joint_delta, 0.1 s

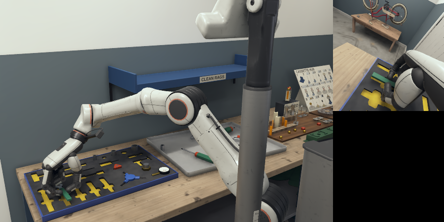R joints -33 37 72 20 83 -102, 503 485 849, -21 0 -98, -17 98 4, 2, tips 25 50 154, 26 82 156, 9 64 89, -14 60 80, -31 59 72. Torso joints 344. Base. Camera -508 545 1436, 87 -39 -29, -41 -91 -1

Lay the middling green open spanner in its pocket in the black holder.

R497485524511468507498t501509496i501492496m500500500r500500500l501500500 B500500500
